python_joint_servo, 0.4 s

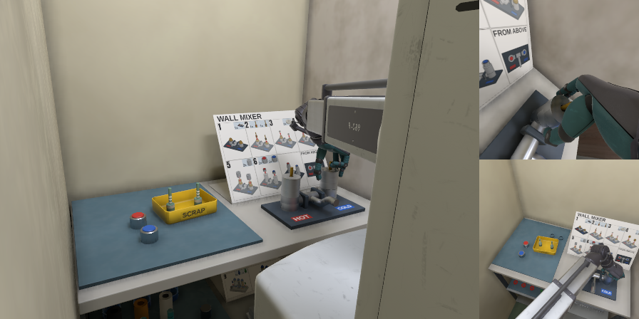R joints 20 85 136 -35 -71 72, 652 -316 100, -1 1 -100, 10 -99 -1, 69, tips 15 6 122, 24 90 123, 6 89 123, -8 31 79, -18 32 70. Torso joints 699. Base. Camera -147 353 433, 88 -39 -28, -40 -92 2
arm.servo_j([0.346, 1.476, 0.136, -0.608, -1.235, 1.253])
arm.gripper.move(0.069)
arm.move_thumb(0.015, 0.006, 0.122)
arm.move_index(0.024, 0.090, 0.123)
arm.move_middle(0.006, 0.089, 0.123)
arm.move_ring(-0.008, 0.031, 0.079)
arm.move_little(-0.018, 0.032, 0.070)
torso.move(0.699)
base.move(0.000, 0.000, 0.000)

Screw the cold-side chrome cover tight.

arm.servo_j([0.477, 1.468, 0.090, -0.132, -0.840, 0.222])
arm.move_middle(0.006, 0.090, 0.123)
arm.move_ring(-0.008, 0.031, 0.078)
arm.move_little(-0.018, 0.032, 0.071)
